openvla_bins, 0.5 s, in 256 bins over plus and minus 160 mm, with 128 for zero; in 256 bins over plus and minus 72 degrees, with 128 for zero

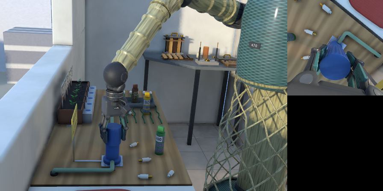R -112 146 1153, -7 94 32, -92 6 -38, 57. Camera 633, 6 -94 -33

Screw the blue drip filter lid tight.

127 127 128 125 177 145 102
